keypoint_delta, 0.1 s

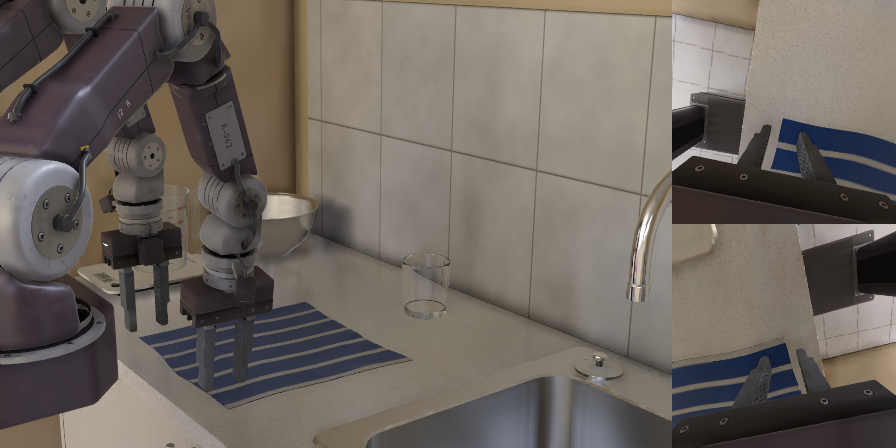R -151 536 1195, -9 98 15, -84 0 -55, 39. L -294 538 1411, 0 100 0, 83 0 55, 39. Camera 575, 0 26 96, 100 0 0

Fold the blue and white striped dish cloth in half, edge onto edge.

R499519501 L500518500499500500499500500
